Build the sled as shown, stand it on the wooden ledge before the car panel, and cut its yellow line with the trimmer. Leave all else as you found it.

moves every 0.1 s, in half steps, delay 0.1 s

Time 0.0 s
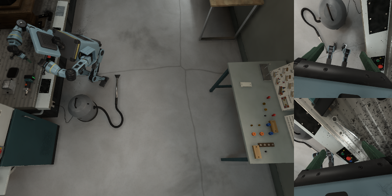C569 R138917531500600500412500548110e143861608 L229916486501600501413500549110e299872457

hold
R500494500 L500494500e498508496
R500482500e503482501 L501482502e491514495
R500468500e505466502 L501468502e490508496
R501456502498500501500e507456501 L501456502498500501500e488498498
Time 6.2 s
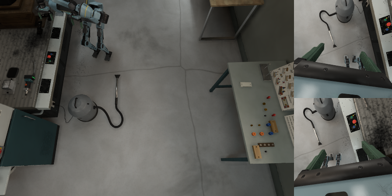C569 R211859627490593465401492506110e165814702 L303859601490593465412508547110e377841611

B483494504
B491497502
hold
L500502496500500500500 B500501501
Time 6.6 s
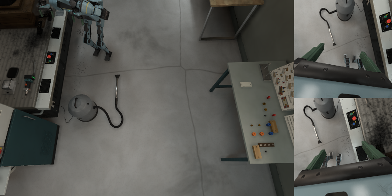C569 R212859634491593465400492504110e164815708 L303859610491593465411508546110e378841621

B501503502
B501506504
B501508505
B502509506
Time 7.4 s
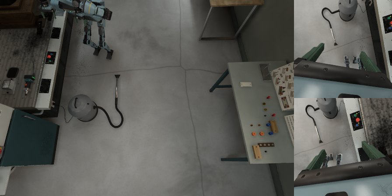C569 R220860628492593465400492501110e170815702 L312859606492593465410508543110e387841620

B504519513
B505521514
B505522515
B505524515
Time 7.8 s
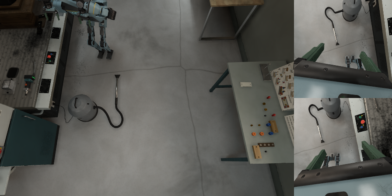C569 R231859622493593465400492498110e179814694 L324859604493593465409508540110e398841621

B506526517
B506527518
B506529519
B506530519
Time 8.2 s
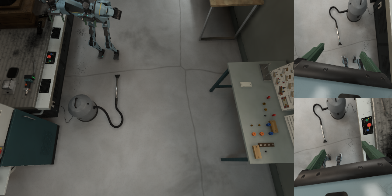C569 R247859615495593464401492492110e190814683 L340859601495593464407508535110e413841622

B507531520
B507532522
B507534523
B507535523
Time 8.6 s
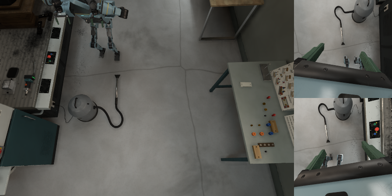C569 R266859606497593464401492486110e205814671 L360859599497593464405508529110e432841624

B508536523
B508537524
B508537524
B508538525
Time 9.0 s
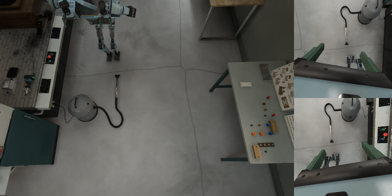C569 R289859598500593464403492479110e224814658 L383859597500593464403508522110e453841628

B508539525
B508539526
B508539526
B508540526
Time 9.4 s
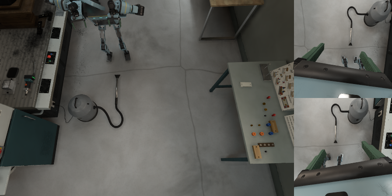C569 R314859591502593464405492472110e244814646 L408859598503593464401508514110e475841634

B508540526
B509540527
B509540527
B508540526
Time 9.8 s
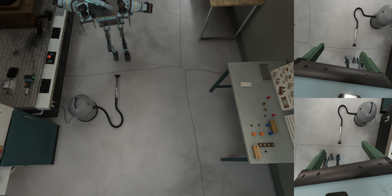C569 R340859587505593464407492464110e266814636 L434859601506593464401508506110e498841642

B508540526
B508540526
B508539525
B508539525
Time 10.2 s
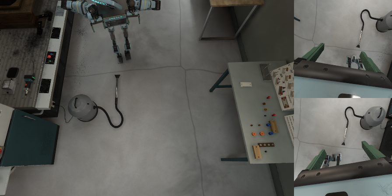C569 R367859584508593465410492456110e290814627 L459859606508593465400508498110e519841651

B508538525
B508537525
B508536524
B508536523
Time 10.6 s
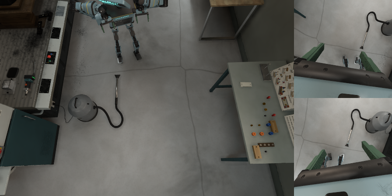C569 R393859583511593466414491450110e312814620 L483859612511593466401508490110e539841662

B507535522
B507533522
B507532522
B507531521
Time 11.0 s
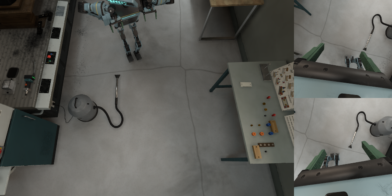C569 R416859584513593466418491444110e333814615 L504860619513593467402508483110e557841674

B506530519
B506529518
B506527518
B506525517
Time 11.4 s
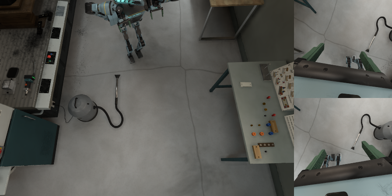C569 R436859587515593467421491439110e352814613 L522860627515593468403508477110e571841684

B505523515
B505522514
B504520514
B504519513
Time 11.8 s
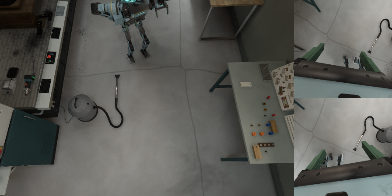C569 R452859589517593468424492435110e366814611 L536859634517593468404508473110e582841693

B504517511
B503515509
B503513508
L498500501 B503511507
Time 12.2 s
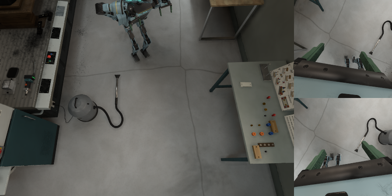C569 R464859592518593469427491432110e377814611 L546860639518593469405508469110e590841700

B502509506
B501507505
B501505503
B501503502
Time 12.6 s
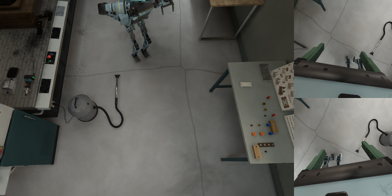C569 R470859593519593469428491431110e383814610 L551860642519593469406508468110e594841704

hold
B503498502
B507495503
B512492506
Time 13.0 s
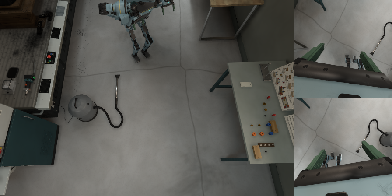C569 R471859593519593469428491431110e384814610 L552860643519593469406508467110e595841705

B517489508
B522486511
B527483513
B531480515
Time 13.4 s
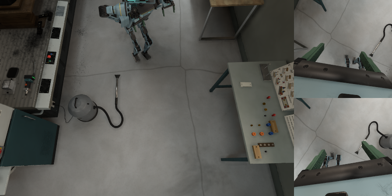C569 R473859585520593470430491429110e386814600 L553859637520593470407508465110e594841700

B535478516
B539475518
B542473520
B545471522
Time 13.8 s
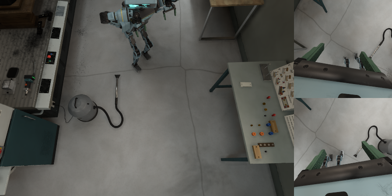C569 R479859568521593471434491426110e391814578 L556859623521593471409508460110e594841688

B549470523
B552468525
B554466526
B556465527
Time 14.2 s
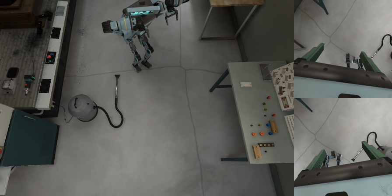C569 R489859544523593472439491421110e400814548 L562859605523593472412508454110e595841673

B558465527
B559464527
B559463528
B560463529
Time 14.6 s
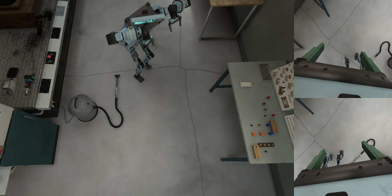C569 R503859517525593474446492416110e414814514 L570860584525593474416508447110e598841654

B560463529
B559463528
B559463528
B558464527
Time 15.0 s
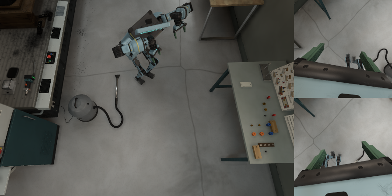C569 R519859491527593477454492412110e431814479 L581860563528593477421508439110e602841636

B555466526
B553467525
B551468525
B549470523
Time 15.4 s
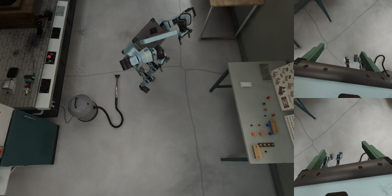C569 R537859467529593479461492408110e450815449 L592860544529593479426508433110e607841618

B545472522
B542474520
B538475518
B534478516
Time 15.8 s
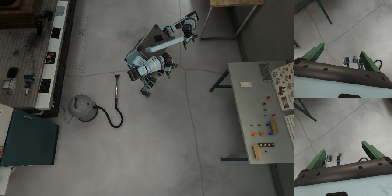C569 R553860449531593481467492406110e468815425 L603860530531593481431508428110e613841605

B530481515
B526484512
B521486510
B516489508
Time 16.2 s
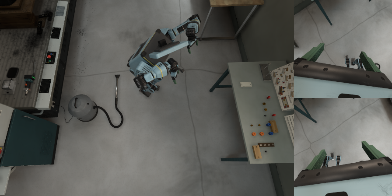C569 R564860437531593483472492404110e480815409 L610860520531593483434508425110e617841595

B511493506
B507496503
hold
B503498502
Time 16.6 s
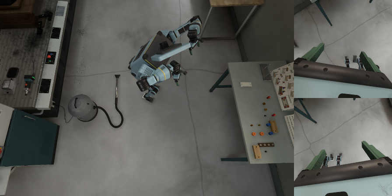C569 R569860433532593483474492404110e485815403 L613860516532593483436508424110e619841592

B507495504
B513491506
B518488508
B523485511
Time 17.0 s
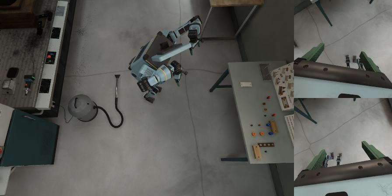C569 R571859431532593483475491404110e488814400 L615859515532593483436508423110e620841590

B528482513
B531480515
B535478517
B539475519
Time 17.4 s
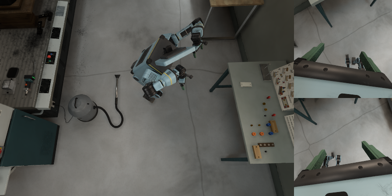C569 R582859421533593484478491403110e500814387 L622859507533593485439508421110e624841582

B543473521
B546471523
B549469524
B552467525
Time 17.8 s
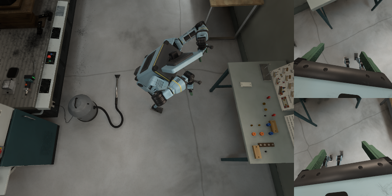C569 R599859407534593487485491402110e520814368 L634859496534593487445508417110e631841571

B554466526
B555465527
B557464528
B558464528
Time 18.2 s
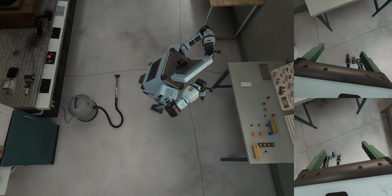C569 R622859391535593489493492401110e546814346 L650860482535593490452508413110e641841557

B559463528
B559463529
B559463529
B559463528
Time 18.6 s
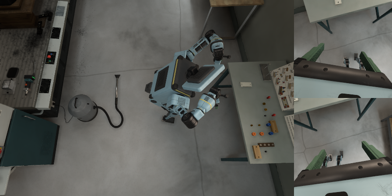C569 R649859376535593493501492400110e577814324 L669860469535593493459508409110e653841543

B557464527
B556465527
B554467526
B551468525
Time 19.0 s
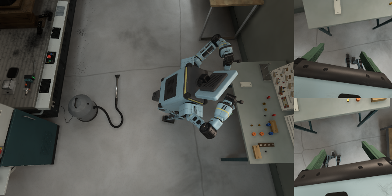C569 R677859363536593496510492401110e610814305 L688860457536593496467508406110e666841530

B549469524
B546470523
B543472521
B539475519
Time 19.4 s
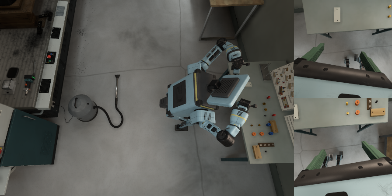C569 R701859354536593498517492402110e639814292 L706860449536593499475508404110e678841519

B535478517
B531480515
B527483513
B523485511
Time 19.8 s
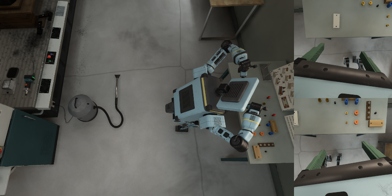C569 R720859349536593500523492403110e660814283 L719860444536593500480508402110e688841513

B518488509
B513492506
B508495504
hold
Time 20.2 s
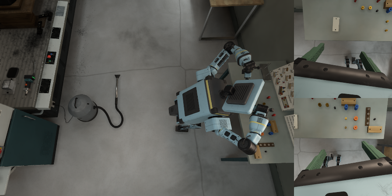C569 R730860346536593501525492404110e672815279 L726860441536593502482508402110e693841509

hold
hold
hold
hold
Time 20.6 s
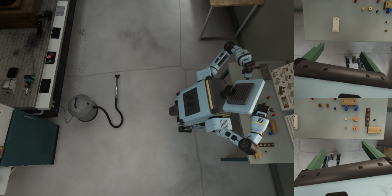C569 R730859346536593501526492404110e673815279 L726859441536593502483508402110e693841509

hold
B506501500
B519503499
B533504498
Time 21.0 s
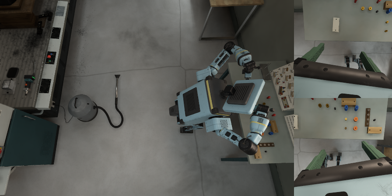C569 R730859346536593501525492404110e674815279 L727859441536593502483508402110e694841509

B545505498
B553507498
B558507497
B558507497
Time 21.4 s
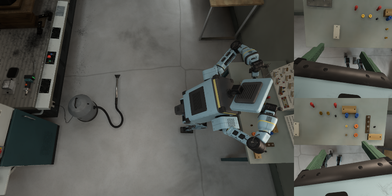C569 R749859349536593501525492404110e691815281 L746860444536593501482508402110e713841512

B555507497
B549506498
B539505498
B527504499
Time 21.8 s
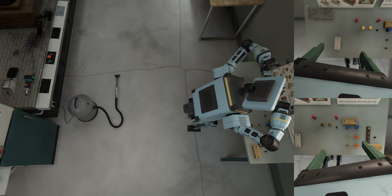C569 R773860352536593501524492403110e715815285 L771860447536593501481508402110e738841515

B512502499
hold
hold
hold
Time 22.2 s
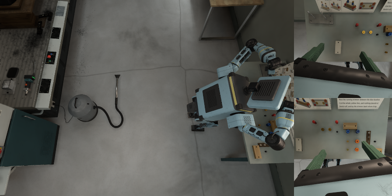C569 R781860353536593501524492403110e722815286 L778860448536593501481508402110e746841516

hold
hold
hold
hold
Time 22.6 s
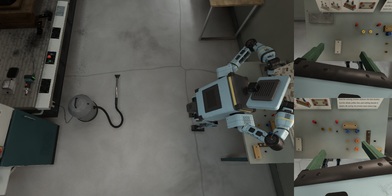C569 R780860353536593501524492403110e721815286 L778860448536593501481508402110e745841516

hold
hold
R508530471500500506500 L519514516497486503500
R515562442499500513500 L535528533495470504500
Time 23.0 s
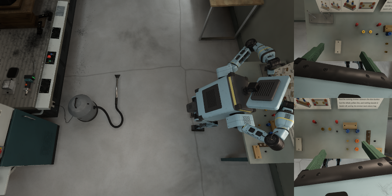C569 R780859353536593501524492403110e721815286 L778860448536593501481508402110e745841516

R520574432501500517500 L543536536493466505500
R520570432501498517500 L543536536493466505482
R516570433498498516500 L541534537493464505500
R516570433498500516500 L541532537493464505500
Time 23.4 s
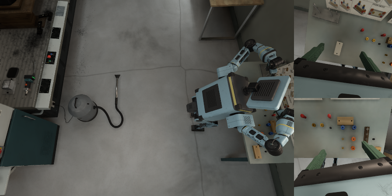C569 R783874339525597501525495403110e724824276 L786867455532595505505503400108e746846519

R518570432498500516500 L541534537493466505500
R518570432500500515500 L540534535493466505500e499514507
R518570432500500515500 L540534535493466505500
R518568432498500516500 L540530535494466502500
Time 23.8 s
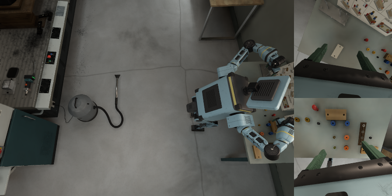C569 R787890324513599501526497404110e726835269 L796874463525596508532499405092e746851521

R518568434498500516500 L540532535495466504500
R515566437499500513500 L543534536493466505500
R510540461499500507500 L542534535493466505500
R504512488499500503500 L540534535493466505500
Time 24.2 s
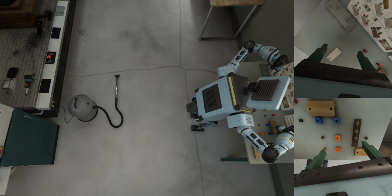C569 R790905309501600500527500404110e727844264 L805881471520598509555496417092e747854521

L539532536494466502500
L541534537495466504500
L542532535493466505500
L541532533493464505500
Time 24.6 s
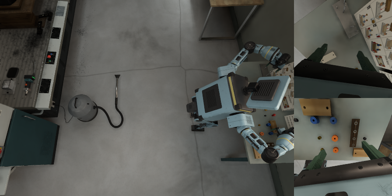C569 R791907308500600500527500404110e728845264 L814889479513599509575496435092e750858521

L540532535495464504500e511508491
Re500506496 L540534535494466502500e513506490
L540534533493466503500
L536538531493466505500
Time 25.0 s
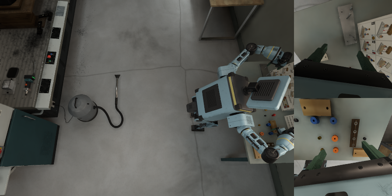C569 R791906308500600500527500404110e728845264 L823896486508599507590496458092e753860518

L535538527493466505500
L532540526495466504500
L527542524494466502500
L524546521494468502500
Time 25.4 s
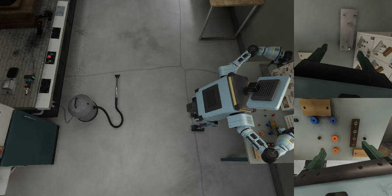C569 R791907308500600500527500404110e728845264 L831905492502600503599499483092e758864514

L523554519496480502500
L523562519498492501500
L517568515
L513572510
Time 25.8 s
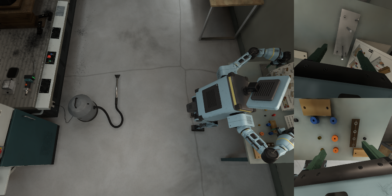C569 R791907308500600500527500404110e728845264 L836917496500600499600500500092e761869511

L507574508
L503568503
L500542500
hold
